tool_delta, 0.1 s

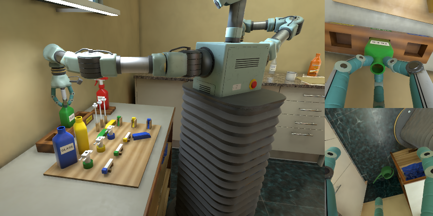R 492 182 1309, 0 100 0, -86 0 -51, 142, tips 0 -82 147, 71 41 147, -71 41 147. L -475 332 886, 1 100 2, 54 1 -84, 19, tips 0 16 146, 17 -10 146, -15 -9 146. Base. Camera 494, 1 36 93, 100 -2 0

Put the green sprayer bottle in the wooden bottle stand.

R500500500 L500499500500500500487t500499499i498501499m501501500 B500500500
